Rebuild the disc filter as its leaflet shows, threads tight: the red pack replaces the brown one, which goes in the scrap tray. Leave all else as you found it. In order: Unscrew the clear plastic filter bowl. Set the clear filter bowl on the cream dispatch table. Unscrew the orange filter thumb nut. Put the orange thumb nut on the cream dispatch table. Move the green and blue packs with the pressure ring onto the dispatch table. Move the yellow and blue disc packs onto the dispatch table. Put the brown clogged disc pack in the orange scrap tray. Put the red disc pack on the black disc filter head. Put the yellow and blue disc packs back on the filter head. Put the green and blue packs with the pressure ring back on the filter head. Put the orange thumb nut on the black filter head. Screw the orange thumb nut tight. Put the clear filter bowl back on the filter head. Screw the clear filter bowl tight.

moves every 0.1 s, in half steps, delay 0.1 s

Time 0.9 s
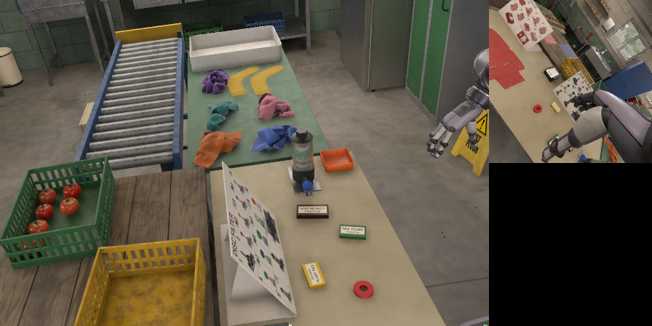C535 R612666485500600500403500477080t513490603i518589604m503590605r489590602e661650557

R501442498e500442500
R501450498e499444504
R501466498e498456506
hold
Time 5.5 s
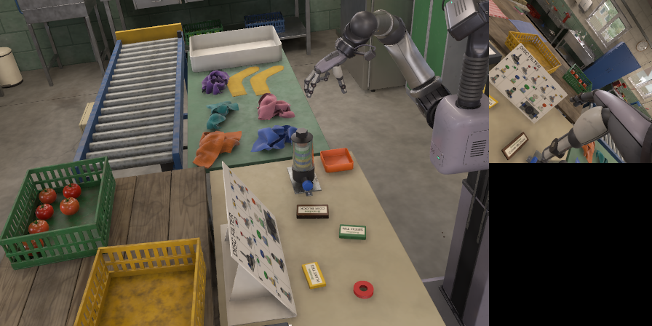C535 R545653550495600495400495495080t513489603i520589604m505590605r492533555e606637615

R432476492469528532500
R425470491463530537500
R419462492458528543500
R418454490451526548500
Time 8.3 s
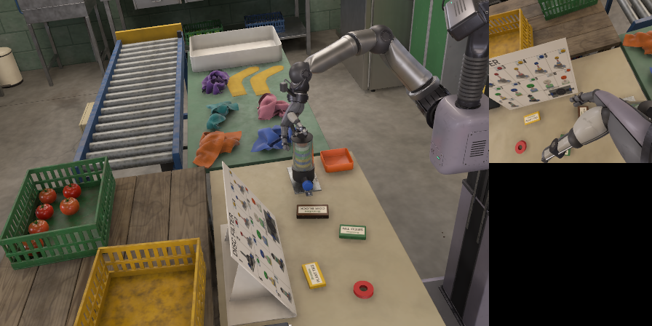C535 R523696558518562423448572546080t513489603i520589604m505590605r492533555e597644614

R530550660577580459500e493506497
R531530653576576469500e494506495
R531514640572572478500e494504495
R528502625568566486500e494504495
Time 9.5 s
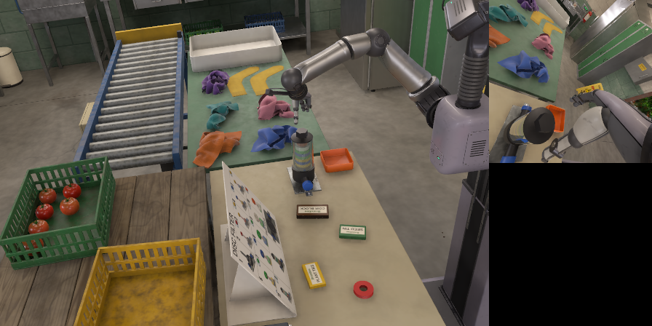C535 R533705615500600498543502590080t513489603i520589604m505590605r492533555e594645613

hold
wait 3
R504496495
R503496493
hold
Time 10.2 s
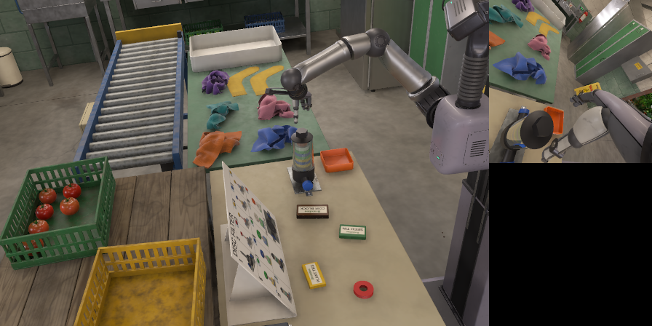C535 R533705616500600500545500589080t513489603i520589604m505590605r492533555e594645613

hold
hold
hold
R501502498500504500500t500503501i500495501m500497500
R503508500500512500500t500511501i500486501m500488500
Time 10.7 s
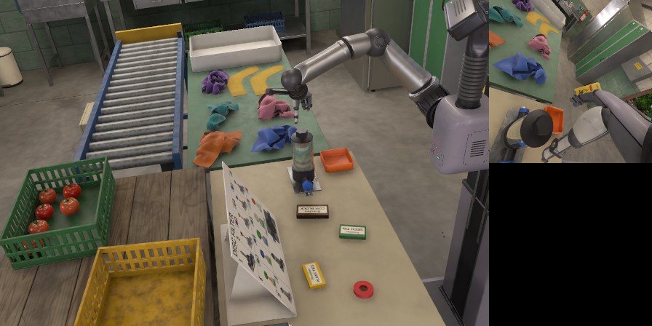C535 R533705615500600500545500589080t513490603i520589604m505590605r492533555e594645612

R503520500502524501500t500512501i500486501m500488500
R501530498502536501500t500512500i500490500m500488500e478514477
R501542498500548500500t500504500i500496500m500495500e469520462
R498548499500556500500t500505500m500495500e464526456
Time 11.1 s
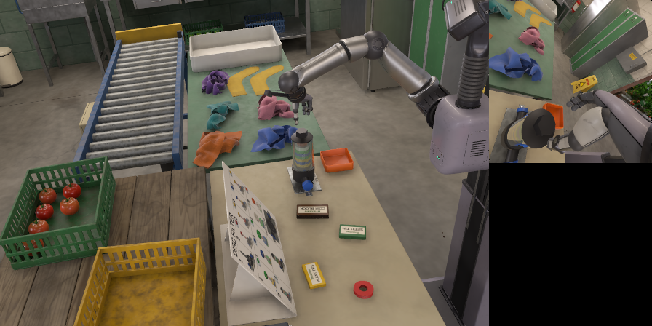C535 R533708615500600500557500582058t513503605i520573606m505576605r492533555e592647611

R501546498500556500500t500507500i500497500e466528460
R501542498502546501500t500503500i500499500e471526466
R501540498502530501500t500506500i500497500m500496500e479522472
R501542498t500503500i500497500m500496500e484518482
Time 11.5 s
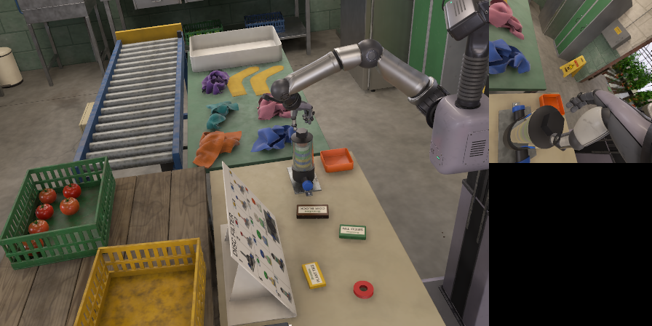C535 R533716615500600500578500563051t513508605i520571606m505572605r492533555e587651605

R501540498t500511500i500489500m500488500e488514490
R501534498t500511500i500489500m500488500
R503522500500502500500t500511500i500489500m500489500
Rt500506499i500497499m500497499
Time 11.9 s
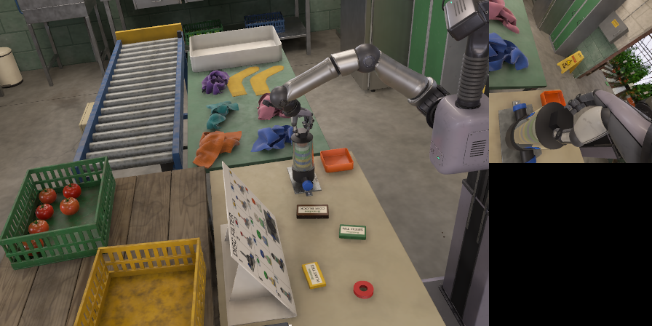C535 R533722616500600500581500559033t513517605i520562606m505562606r492533555e585653602

Rt502519494i499492497m499493496r500500498
Rt503532488i498487496m499488494
Ri498486496m499487495r500500497
Rt504532488i499483496m500484495
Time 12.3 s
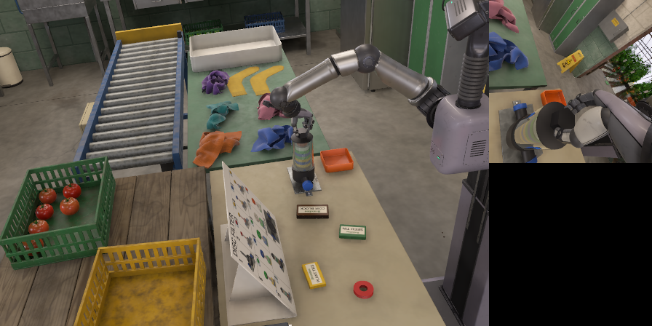C535 R533723616500600500581500559030t513518604i519561605m505561604r492533553e585654602

Rr500500498
Rr500500498
R501504498t503532488r500500498
hold
Rr500500498
hold
R501504498500492500500
R501504498500456500500r500501499
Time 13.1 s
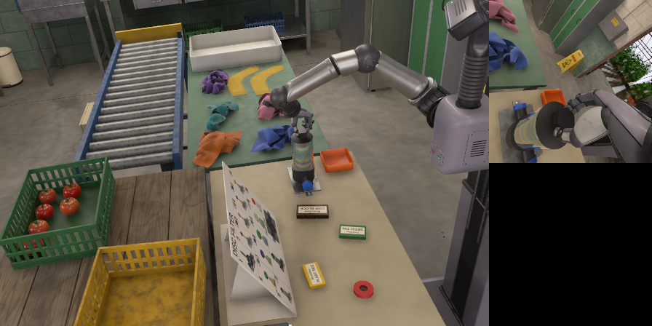C535 R533723615500600500581500559030t513518604i520561605m506561604r492533549e584654602

R501504498500412500500
R500504500500380500500e553440501
R497504500501362498500
R496504502501356498500t495532487i499482495m500488496r500501499e571438529
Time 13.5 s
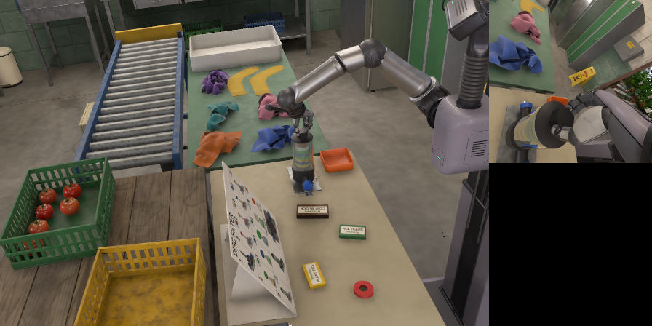C535 R534723615499600500556500583030t519518604i519562605m505559604r492534548e589648601

R496504499501354498500
R497504497501354498500e578454560
R500504497501354498500t500525492i499488497m499490497r500501500
R501504496500354497500t502509498i499496499m500496499r500500501
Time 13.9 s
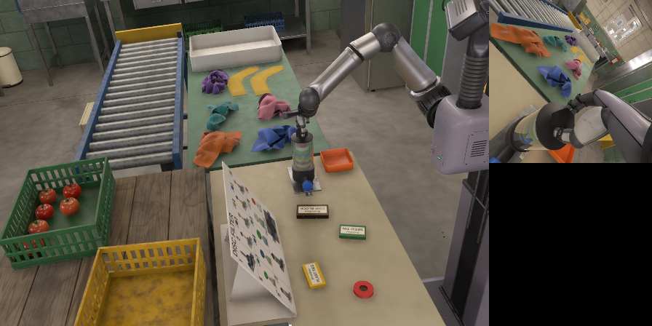C535 R533722616499600500482499598030t513517604i520560605m506560605r492535547e601639607

R501504496500354497500t503499500i500501500m500501500e574496609
R502504494500354500500i500501500r500499500
R502504494500356500500e564546644
R502502491500364503500t497502500r500499508
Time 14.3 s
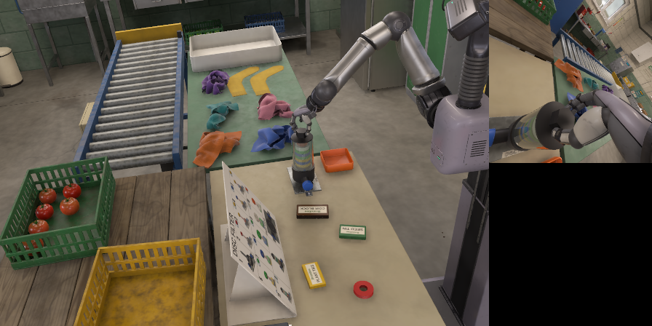C535 R533723616501600500417501556034t516515604i520563605m506561605r492535548e612637623

R501500493500374503500t497507500i500496500m500497500r500499507
R501500493500380503500t498513498i500492499m500494499r500500503e530638648
R502498494500380503500t501518496i499489498m499490497r500500498
R503500497499378502500t502516496i499491498m499492497
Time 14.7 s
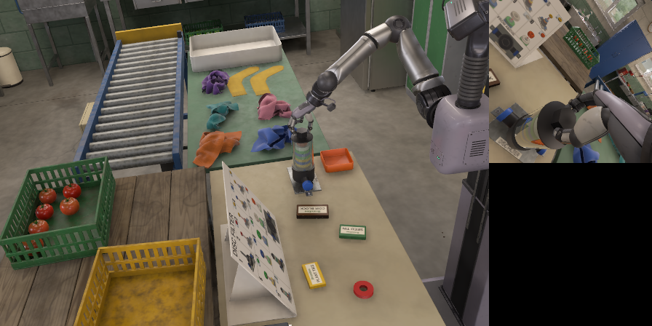C535 R533723616501600501401501488033t513517604i520563605m506561605r492534554e619650646

R503500497499374502500t503513497i500493499m500494498r500500498
R501498498497370500500t503510498i500495499m500496499r500500498
R504498498497364500500r500500498
R504498498497358500500r500500498
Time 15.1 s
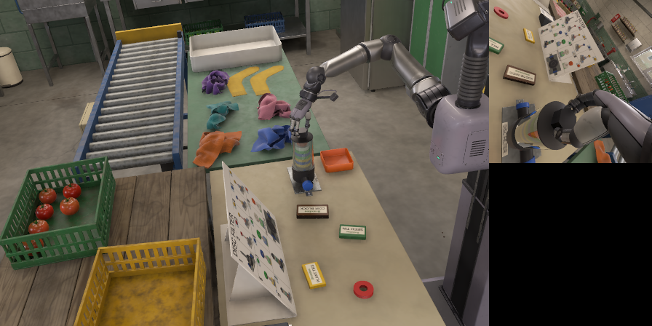C535 R533723616501600502430502429032t514517604i519563605m505561605r492534551e616670658

R503498497497356500500t501509498r500501498
R504498495497354500500t500509499i500493499m500495499
R504498495496354499500
R504498495497356497500t500510498i500492499m500494498r499501499
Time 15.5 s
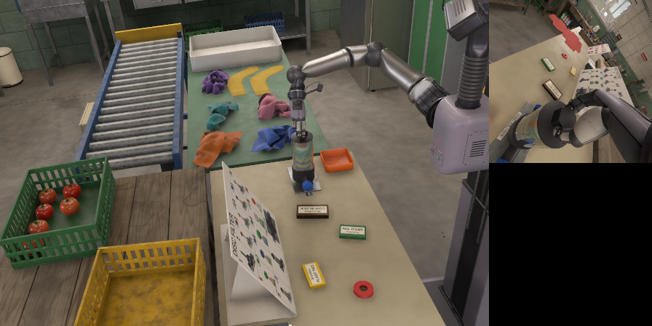C535 R533723616500600502490502401032t515518604i519564605m505561605r492535548e602672651

R504498495497356497500t501510498
R503498497498362499500t501507499i500494499m500496499r500501499
R503498497500396497500t500503500i500498500m500499500r501500500
R503498497500438497500t500499500i500501500m500501500r501499501
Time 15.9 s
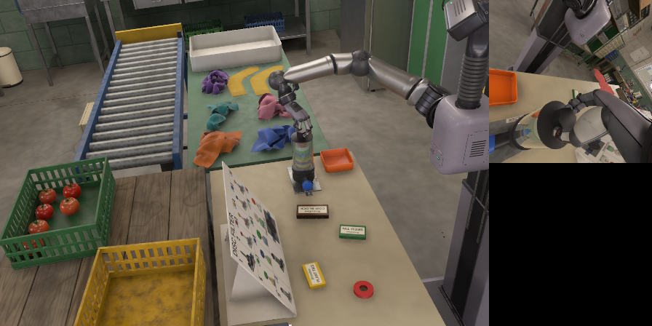C535 R533723616499600500571501429032t515517604i520563605m505561605r491536547e587673636

R504498498500470497500t499498500i500503500m500503500
Rt500497500i500504500m500504500
Rt500496500i500504500m500505500
Rt499495500m500504500r500499503
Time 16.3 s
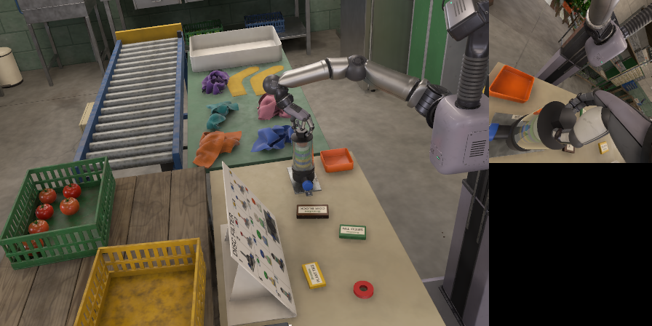C535 R533723616500600500587500450037t515515605i520566605m505563605r492535548e584674631

R503498497502500501500i500501500m500503500r500499505
R501498498t498498500
Rr499500504
hold
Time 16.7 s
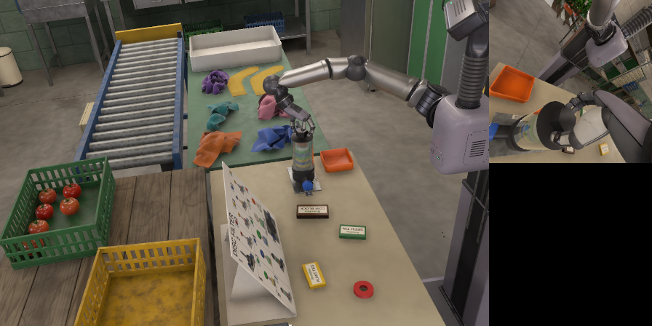C535 R533723615500600500587500451046t514510605i520569605m505568605r492534552e584674631

Rr500500502
R501498498500524500500
R503498500500570500500e531502548
R504498501500610500500
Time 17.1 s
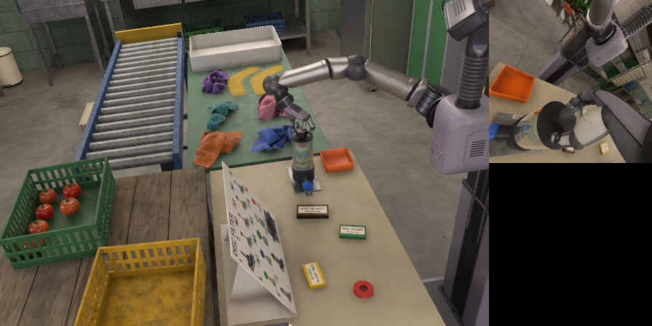C535 R533723615500600500586500449046t513510605i520569605m505568605r492534555e584674631

R504498501499636502500
R503496500499646502500
R503498497497650500500
R502498494497652500500
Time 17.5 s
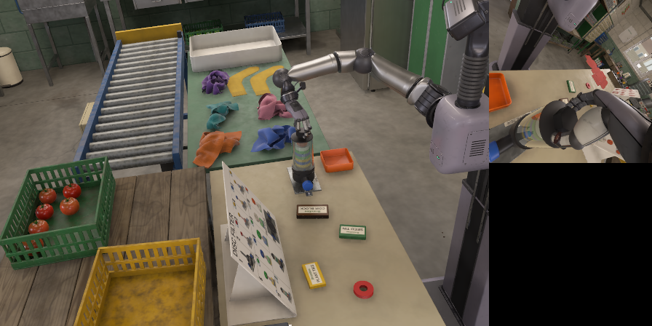C535 R533723616499600502536502407046t513510605i520569605m505568605r492534555e595672645

R502498494497652500500e612512572
R502496494496648502500
R502496491495640503500
R499496489495634503500e562450503
